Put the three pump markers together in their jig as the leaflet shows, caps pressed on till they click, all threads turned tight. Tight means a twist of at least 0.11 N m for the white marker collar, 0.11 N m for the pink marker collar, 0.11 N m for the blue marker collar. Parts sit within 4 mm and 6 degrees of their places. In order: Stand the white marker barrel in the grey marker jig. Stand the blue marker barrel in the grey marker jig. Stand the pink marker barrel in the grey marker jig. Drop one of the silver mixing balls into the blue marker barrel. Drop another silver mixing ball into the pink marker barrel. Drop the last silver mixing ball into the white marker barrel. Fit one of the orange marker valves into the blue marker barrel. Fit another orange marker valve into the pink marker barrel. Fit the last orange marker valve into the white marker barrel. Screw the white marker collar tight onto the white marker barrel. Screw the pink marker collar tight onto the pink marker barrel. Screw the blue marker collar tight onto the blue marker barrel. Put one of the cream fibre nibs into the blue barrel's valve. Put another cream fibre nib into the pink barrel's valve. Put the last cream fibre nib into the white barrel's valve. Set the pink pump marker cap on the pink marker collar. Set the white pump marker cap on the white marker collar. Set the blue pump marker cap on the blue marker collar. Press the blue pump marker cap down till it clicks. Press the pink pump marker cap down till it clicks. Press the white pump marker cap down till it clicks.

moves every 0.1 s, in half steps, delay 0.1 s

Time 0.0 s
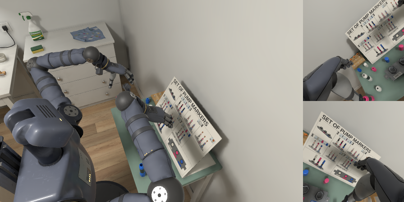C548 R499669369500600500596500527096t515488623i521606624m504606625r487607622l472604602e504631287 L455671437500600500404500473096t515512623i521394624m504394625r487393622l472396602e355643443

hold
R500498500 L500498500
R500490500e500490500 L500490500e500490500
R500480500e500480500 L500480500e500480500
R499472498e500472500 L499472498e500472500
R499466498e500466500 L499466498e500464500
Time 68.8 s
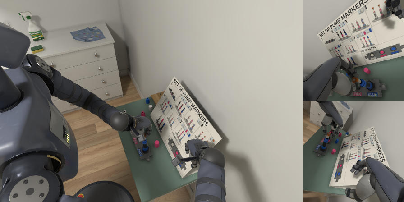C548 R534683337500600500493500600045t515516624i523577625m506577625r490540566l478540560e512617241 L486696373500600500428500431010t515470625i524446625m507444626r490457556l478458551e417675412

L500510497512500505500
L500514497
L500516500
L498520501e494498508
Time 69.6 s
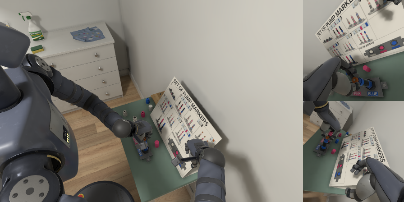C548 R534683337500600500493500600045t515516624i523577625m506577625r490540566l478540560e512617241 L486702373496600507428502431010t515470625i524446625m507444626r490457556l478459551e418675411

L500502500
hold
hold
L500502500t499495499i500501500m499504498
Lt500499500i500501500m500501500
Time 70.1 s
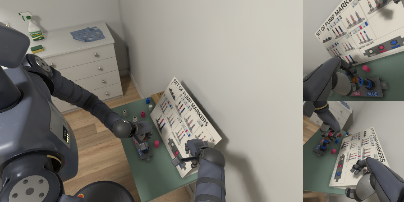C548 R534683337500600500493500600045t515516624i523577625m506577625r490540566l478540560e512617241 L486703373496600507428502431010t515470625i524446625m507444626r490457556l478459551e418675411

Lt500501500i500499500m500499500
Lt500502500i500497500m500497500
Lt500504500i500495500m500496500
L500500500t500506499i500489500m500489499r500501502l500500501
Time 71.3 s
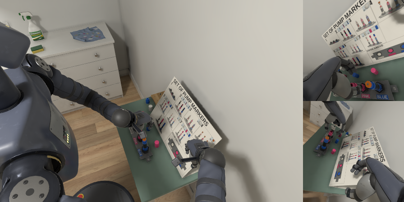C548 R534683337500600500493500600045t515516624i523577625m506577625r490540566l478540560e512617241 L485693383496600506429502430038t515480624i524427625m507426626r490459564l479461559e417673417

L489480604500492500500
L491484603500492500500r500501501
L491488603500492500500
L491490603500492500500e453462553
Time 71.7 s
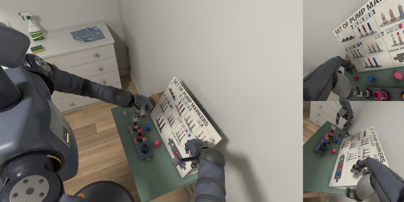C548 R534683337500600500493500600045t515516624i523577625m506577625r490540566l478540560e512617241 L483688405496600506433502426038t515480624i524427625m507426626r490459565l479461560e408666430

L494494603500492500500e457460548
L495496605502490499500e457464539
L496500603499488498500e462468533
L499504603499488498500e468470527
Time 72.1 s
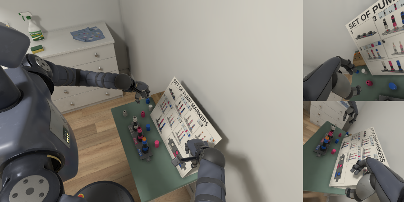C548 R534683337500600500493500600045t515516624i523577625m506577625r490540566l478540560e512617241 L482687428495600506438502422038t515480624i524427625m507426626r490460566l479461559e398658440

L503512602499488498500
L508520601499488498500
L514528599500486497500
L521532595500484497500
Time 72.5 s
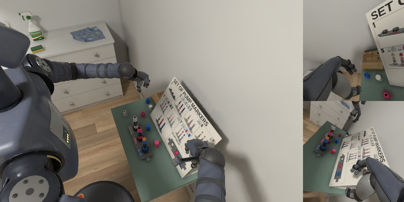C548 R534683337500600500493500600045t515516624i523577625m506577625r490540566l478540560e512617241 L483689451496600503445500416038t515480624i524427625m507426626r490460566l479461559e393653445

L528536592500482497500
L536538588499480496500
L540542587499480496500
L545546583499480496500
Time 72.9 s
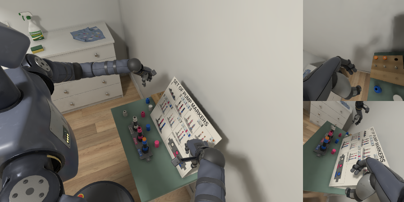C548 R534683337501600500493500600045t515516624i523577625m506577625r490540566l478540560e512617241 L489697471497600502457500410038t515480624i524427625m507426626r490460566l479461560e398654444

L554550572500478497500
L562554557500480497500
L573554524
L580552492
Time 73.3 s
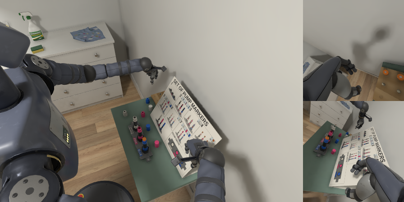C548 R534683337501600500493500600045t515516624i523577625m506577625r490540566l478540560e512617241 L500708488499600499472499404038t515480624i524427625m507426626r490460566l479461560e416655440

L574542466
L560530454
L544518457502502499500
L528510468
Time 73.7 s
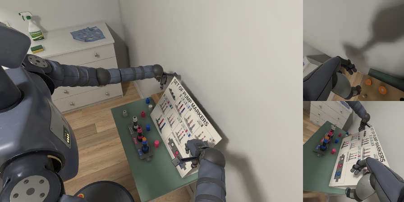C548 R534683337500600500493500600045t515516624i523577625m506577625r490540566l478540560e512617241 L515718483500600500473500404038t515480624i524427625m507426626r490460566l479461559e434653431

L513504484
L505502493
hold
hold
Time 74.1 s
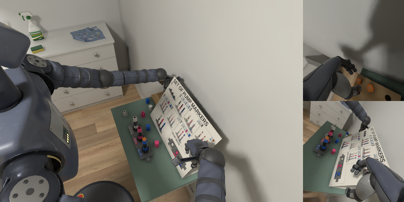C548 R534683337500600500493500600045t515516624i523577625m506577625r490540566l478540560e512617241 L519719478500600500472500404038t515480624i524427625m507426626r490460566l479461559e437653428

L499512498t500495500i500504500m500506500
L499524498
L499526498t500495500i500504501m500506500
L500520500t500495500i500504501m500506500
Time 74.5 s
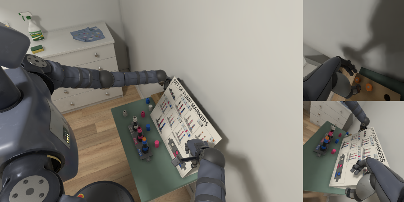C548 R534683337500600500493500600045t515516624i523577625m506577625r490540566l478540560e512617241 L519722478500600500472500404030t515476624i524430625m507431626r490460566l479461559e438653427

L500514500t500496500i500505500m500506500
L500508500t500496500i500507500m500506500
Lt500495500i500507500m500506500
Li500506500m500506500
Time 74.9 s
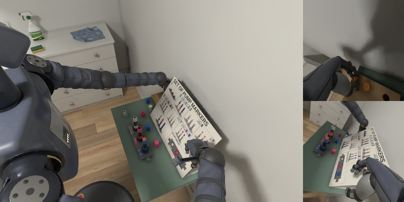C548 R534683337500600500493500600045t515516624i523577625m506577625r490540566l478540560e512617241 L519725478500600500472500404018t515471625i524437626m507439626r490460566l479461559e440653425

Lt500495500i500507500m500506500
Lt500500499i500507499m499501499
Li499507500
Lt500494498i499502499m500504498
